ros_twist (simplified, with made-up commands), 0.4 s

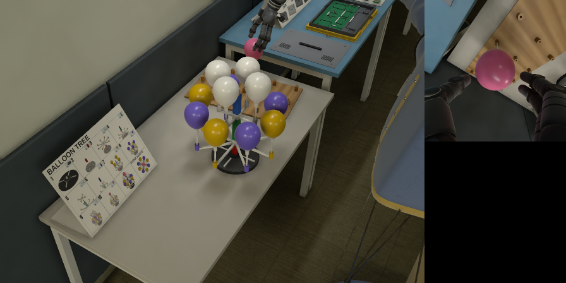R 815 -789 970, 35 24 -90, -56 83 1, 101, tips 0 -62 176, 15 61 178, -15 62 178. Base. Camera 218 1142 2138, 29 -69 -67, -92 -39 -1

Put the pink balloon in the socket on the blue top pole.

twist: {linear: {x: 0.001, y: 0.000, z: -0.075}, angular: {x: 0.00, y: 0.00, z: 0.00}}
gripper: {position: 0.090}
thumb: {thumb_x: 0.000, thumb_y: 0.007, thumb_z: 0.000}
index: {index_x: 0.000, index_y: -0.020, index_z: 0.000}
middle: {middle_x: 0.000, middle_y: -0.016, middle_z: 0.000}
cmd_vel: {linear: {x: 0.000, y: 0.000}, angular: {z: 0.000}}
